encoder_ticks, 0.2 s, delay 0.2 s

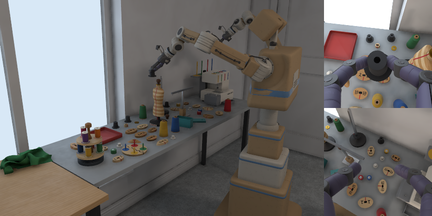R joints 142 53 -99 104 -77 10 -140, 490 -315 487, 68 19 -71, 26 -96 0, 47, tips 0 -32 146, 0 32 147. L joints 123 28 -110 72 -61 -4 -134, 646 281 395, 71 0 -71, 0 -100 0, 21, tips 0 18 145, 0 -19 146. Torso joints 483. Base. Camera -307 1804 721, 48 -82 -30, -86 -50 0
3664,2657,927,3231,1166,2158,457,47,0,-32,146,0,32,147,3445,2366,792,2872,1356,2004,519,21,0,18,145,0,-19,146,483,0,0,2048

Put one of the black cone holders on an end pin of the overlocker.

3664,2657,927,3231,1167,2158,457,48,0,-32,146,0,32,147,3445,2365,792,2872,1356,2004,520,6,0,-6,134,0,17,125,483,-15,-115,2030
